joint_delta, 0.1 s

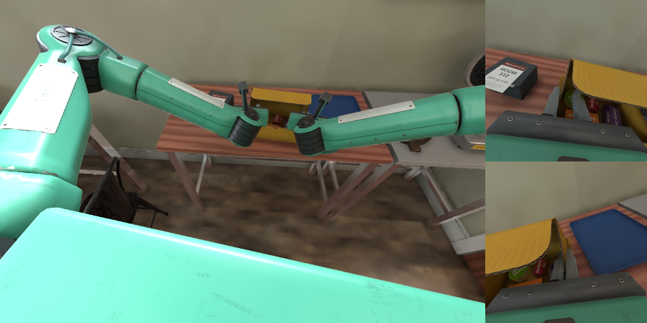R joints 101 25 -124 113 -164 77 121, 674 -92 97, 92 -2 -39, -4 -100 -4, 2. L joints 96 27 -117 116 -164 82 114, 657 89 110, 92 4 -39, 6 -100 2, 24. Torso joints 440. Base. Camera 127 15 534, 57 12 -81, 20 -98 0

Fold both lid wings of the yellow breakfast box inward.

R502500501501505500498498 L533534486568521479476500 T497 B500500500
